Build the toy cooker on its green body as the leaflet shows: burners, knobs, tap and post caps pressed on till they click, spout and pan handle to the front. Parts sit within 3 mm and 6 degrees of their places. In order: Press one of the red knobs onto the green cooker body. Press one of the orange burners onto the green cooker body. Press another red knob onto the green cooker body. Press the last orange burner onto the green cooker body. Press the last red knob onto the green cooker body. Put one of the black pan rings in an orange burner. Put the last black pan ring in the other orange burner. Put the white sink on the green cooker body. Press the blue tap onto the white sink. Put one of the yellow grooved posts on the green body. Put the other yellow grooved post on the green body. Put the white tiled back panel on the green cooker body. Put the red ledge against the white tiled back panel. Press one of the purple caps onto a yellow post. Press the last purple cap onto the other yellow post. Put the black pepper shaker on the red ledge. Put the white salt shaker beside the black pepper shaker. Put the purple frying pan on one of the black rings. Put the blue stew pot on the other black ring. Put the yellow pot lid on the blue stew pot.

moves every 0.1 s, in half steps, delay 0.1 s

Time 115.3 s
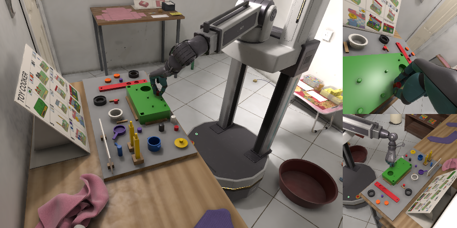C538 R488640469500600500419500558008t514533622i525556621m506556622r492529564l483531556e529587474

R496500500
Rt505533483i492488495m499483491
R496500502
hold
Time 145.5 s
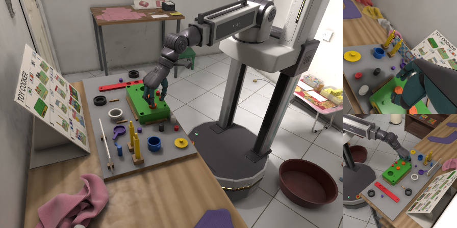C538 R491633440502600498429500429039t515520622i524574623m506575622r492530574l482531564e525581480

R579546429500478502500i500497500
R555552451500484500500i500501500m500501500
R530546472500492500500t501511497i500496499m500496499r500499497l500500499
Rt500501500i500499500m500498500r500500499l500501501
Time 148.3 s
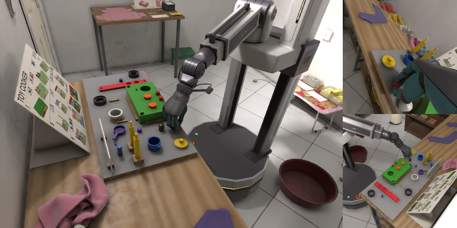C538 R509651425500600500441500419011t515534622i524560622m507559623r491531576l482531567e536595469

Rt501512495m499494497r500499496l502500496
R496490502500498500500i499493498r500499496l501499496
R494466508500494500500r500499496l501499496
R486446526500484500500t501512496i498493498r500499496l500500497
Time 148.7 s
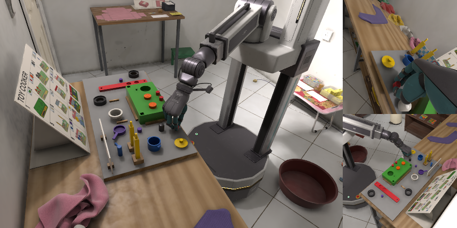C538 R508650425500600500442500418010t515534621i524560622m506558622r492530572l484530562e536595469

R471438554500468500500i498492498m500494498r500499496l500500498
R459442578500454498500t501514495i498491498r500499496l500500498
R453450590498446498500t502516494i498490497m500493497r500499496l500501498
R455468584498450500500r500500496
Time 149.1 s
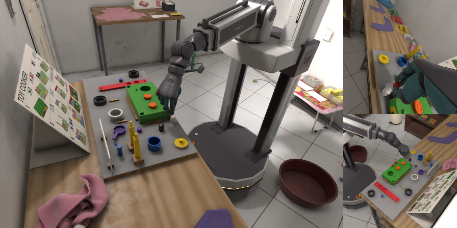C538 R502637437500600500465500406010t515534621i524560622m506558622r492528568l483530558e528585479

R465496564500462500500l500501499
R480512538502476498500r500500497
R490510516
R496504504500498500500
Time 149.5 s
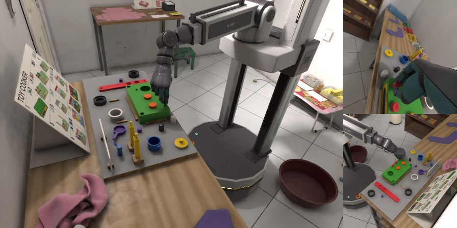C538 R496636448500600499488499401010t515534621i523560622m506558622r492528565l483531557e516583491

R498500500500500500500
R498500500
R498502500
R498506500
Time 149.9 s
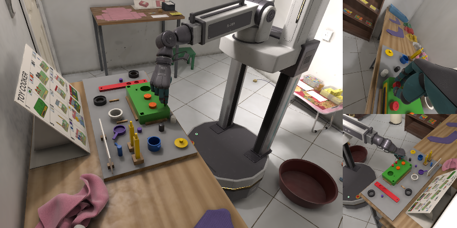C538 R496636448500600499488499401010t515534621i523560622m506558622r492528565l483531556e516583491

R498510500
R498512500
R498512502
R498512502
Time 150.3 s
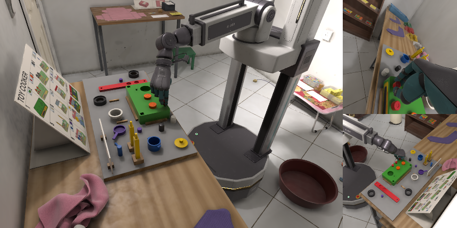C538 R496638448501600499488499401010t515534621i523560622m506558622r492528565l483531556e515585491

R498510500
R498504500
hold
hold
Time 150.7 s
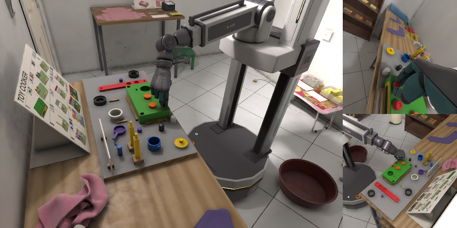C538 R496640448501600499488499401010t515534621i523560622m506558622r492528565l483531556e516586491

R498504500
R498510500t503524489i498485496m499489495r500501498l501500501
R498514500t504531484i497482494m499485493
R498516500
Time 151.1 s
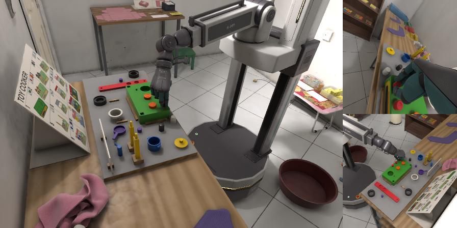C538 R496640448500600499488499401008t515535621i524559622m505557622r492528564l483531556e516587491

R498516500t504532483i496481493m500486493
hold
R498508500t505533483i496482494m500485492
R498502500
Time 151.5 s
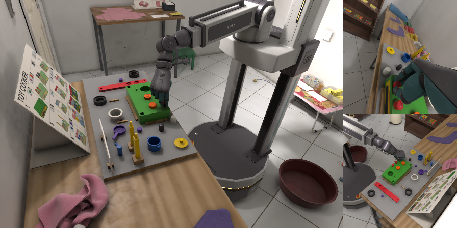C538 R496640448500600499488499401007t515535621i525558622m506556622r492529564l483531556e515587491

R498502500
Rt505533482i496481493m503494497
hold
hold
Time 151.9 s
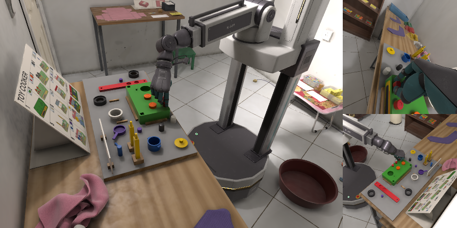C538 R496640449501600499488499401004t515536621i525559622m504551620r492529564l483531556e516587491

R498500500
Rt503531482i494479492
hold
hold
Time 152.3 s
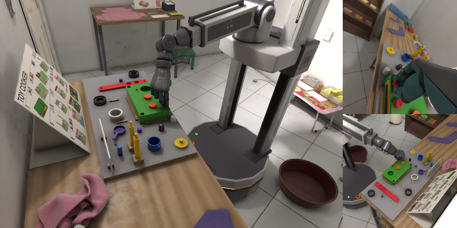C538 R496640449501600499488499401001t516538620i531557622m506552620r492529564l483531556e515587491

R500500498t504530484i490486495m499490494
R498500500
Ri491485494
Rt506531483i493479492m501494498
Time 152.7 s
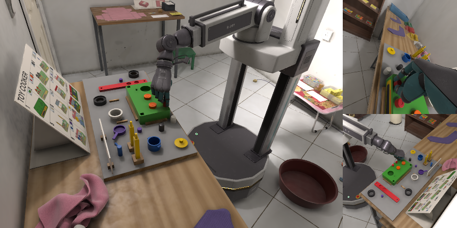C538 R497640449501600499489499401000t514540620i526560622m504545617r492529564l483531556e516587492

Ri494477492
hold
Ri498471490
Rt503532481i491481493
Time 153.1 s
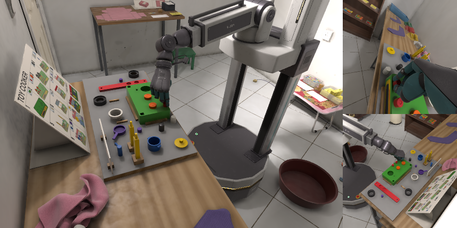C538 R496640449501600499489499401000t516540621i530556621m505542616r492529564l483531556e515587492

Rt505534481i490479491m499494498
Rm499496499
R494504496t504527486i493483493m500501500r500500501l500500502
R494504494500502500500t501508495i494495498m500514504r499501506l500500504
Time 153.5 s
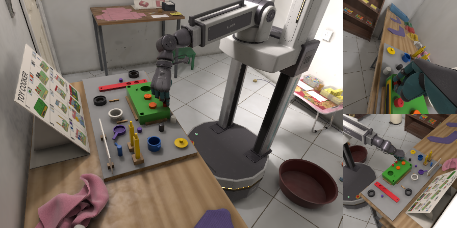C538 R497640449501600500489500401000t516540621i529557622m505540616r492529565l483531557e516587492

Rt500491500i495507501m501523506r499502512l500501512
Rt500487501i496508501m500523507l499501512
Rt499487502i497505501m501526509r500502506l499501508
R500504496t499493501i498502500m501531509r500501502
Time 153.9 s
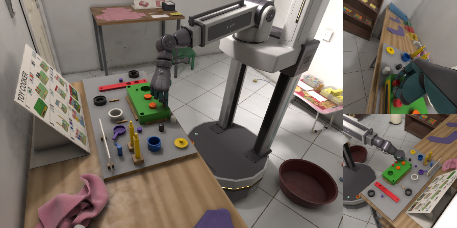C538 R496640449500600499488499401014t516531621i525566623m505553618r491531576l482532568e515587491

Rt500499500i499501500m501515503l500501502
Rt500501500i500499500m501501501
Rm500493500
Rm500494499l500500501
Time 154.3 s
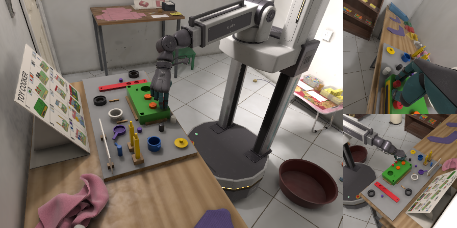C538 R496640448501600499488500401027t515528622i523567623m507572624r491532578l482533570e516587491

R500500500m500497499
hold
hold
hold
R496472504
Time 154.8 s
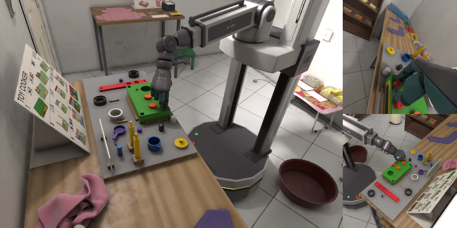C538 R497640448501600499488500401024t515528622i524566623m506567623r491532578l482532570e516587491

R492446512
R476438544500502500500
R457450578500504500500t500499500i500502500m500501500
R447470599500506500500t500496500i500505500m500505500
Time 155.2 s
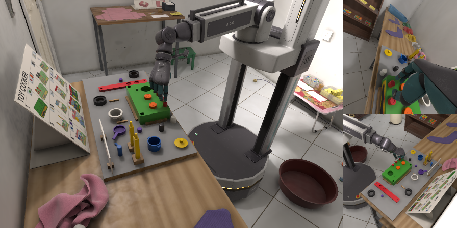C538 R494631452500600499487499401024t515528622i524566623m506567623r491532578l482532570e515580494

R443490607502508500500t500492500i500508500m500508500
R441504609502508500500t500490500i500510500m500510500
R441512611502508500500t500489500i500511500m500510500
R441514611502508500500t500489500i500511500m500511500
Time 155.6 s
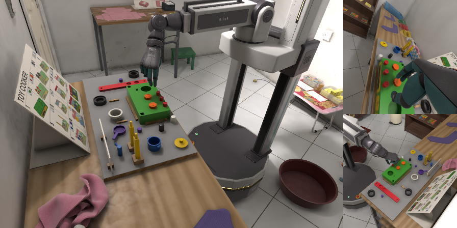C538 R483628474500600499482499402039t515521622i524575623m506575623r491532578l482532570e507577512

R443516609502508500500t500490500i500510500m500510500
R441516609502508500500
R441516611502508500500
R441518611502508500500
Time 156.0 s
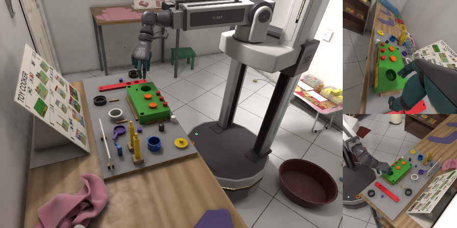C538 R471631497500600499477499403064t515509622i524587623m507587623r491532578l482532570e498579530

R443522609502508500500t500499500
R443530605502508500500
R447540599502506500500
R461548574502504500500
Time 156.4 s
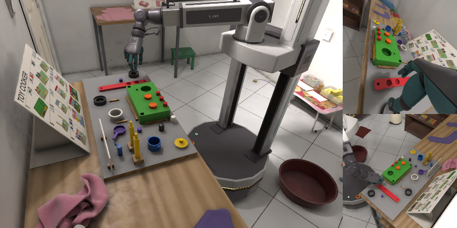C538 R457636522500600499471499404066t515507622i524588623m507588623r491532578l482532570e485585552

R478548544
R490532518502502500500
hold
hold
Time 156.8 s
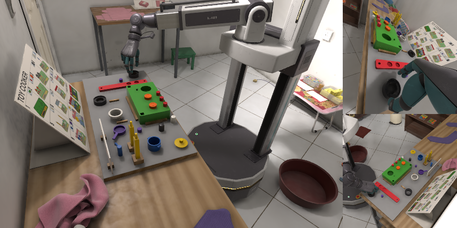C538 R453644530500600499469499405066t515507622i524588623m507588623r491532578l482532570e482590557

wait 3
R498502498
hold
hold
R498500498
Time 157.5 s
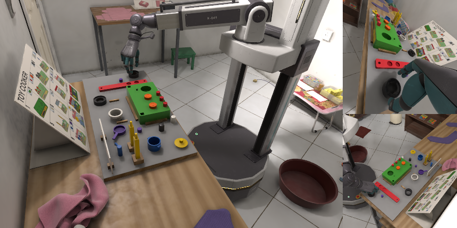C538 R452644530500600500469500405066t515507622i524588623m507588623r491532578l482532570e482590556

hold
R498502498
R498516498
R498530498t500502500i500501500m500498500
R498532500t500506500i500498500m500495500
R500526500t500505500
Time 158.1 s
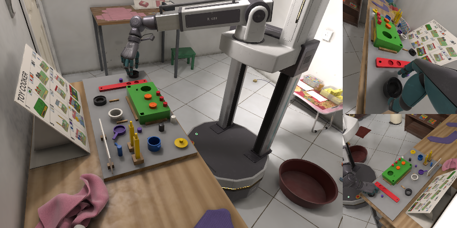C538 R452647530500600500469500405066t515507622i524588623m507588623r491532578l482532570e482593556

R500516500502500500500i500496500m500495500
Ri500496500m500495500
Rt500501500i500496500m500495500
Rt500502500i500496500m500495500
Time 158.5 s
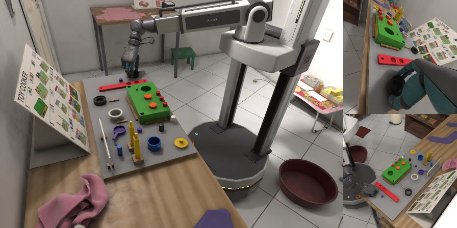C538 R452651530500600500469500405055t515512622i524584623m506581623r491532578l482532570e482596556

Ri500496500m500499500
Rt500499500i500496500
Rm500501500
Rt500504499i500501500m500497499
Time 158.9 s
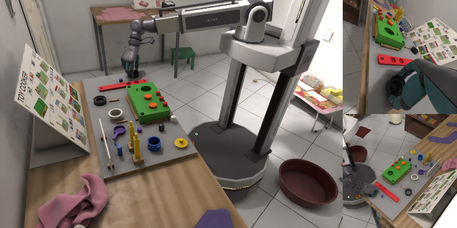C538 R452651530500600500469500405053t515512622i524580623m506579623r491532578l482532570e482595556

Rt500512499i500499500m500494499r500499497l501500498
Rt501517497i499495499m500492498r500499496l502499496
R500496496i499493499m500491498r500499496
R502474488t500515497i499492499m500490498r500499496l502499496
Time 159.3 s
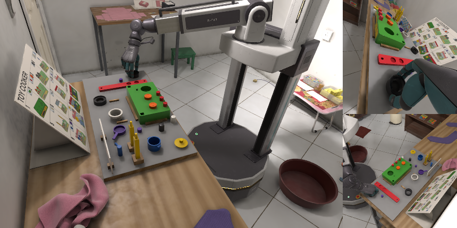C538 R452651530500600500469500405050t516515622i524580623m507579623r492531576l482532568e482595556

R506450474r500499496l501499496
R519440440i500492500r500499496l501499496
R531444406500498500500r500499496l501499496
R537456388t501515497r500499496l501500496
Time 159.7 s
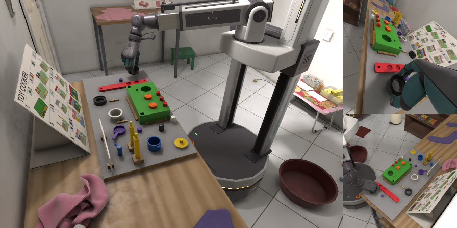C538 R454642524500600501469501405048t515515622i523579623m507577623r492530572l483530563e484588551

R539466380500498500500m499491498r500499496
R539472378r500499496
R539476378498496500500r500500496l500501498
R539478378
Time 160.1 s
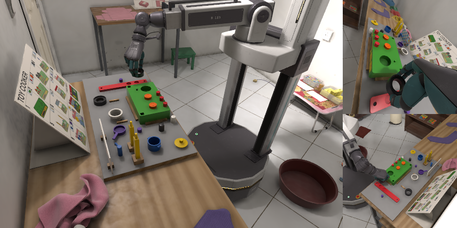C538 R463634500500600502470502405047t515516622i524579623m506577623r492528568l484530559e493581531

R539482378498498500500
R539490378500498500500i499492499r500500497
R537502382
R529520410498498500500
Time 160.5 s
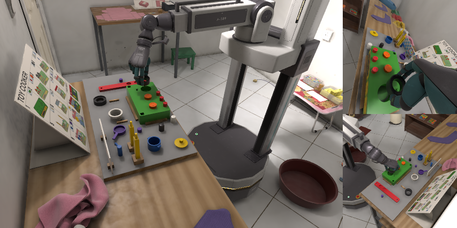C538 R472630475500600502472502404047t515516622i524578623m506577623r492529565l483531557e500578510

R519534444
R508526474
R500510492
R498502500
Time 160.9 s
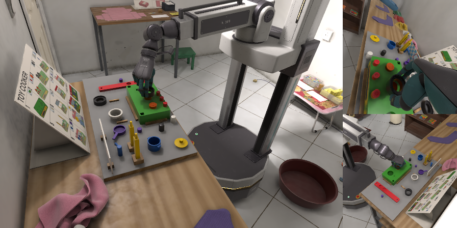C538 R478635461499600502473501404047t515516622i524578623m506577623r492529564l483531556e504582499

R498502500
R498502500
R498506502496500500500
R498508504492500500500
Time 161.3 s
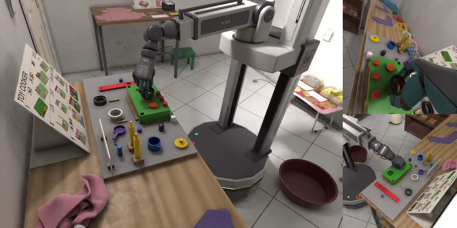C538 R478635461499600501473501404047t515516622i524578623m506577623r492529564l483531556e504582499

R498510504
R498512502496500500500
R498514500
R498512500
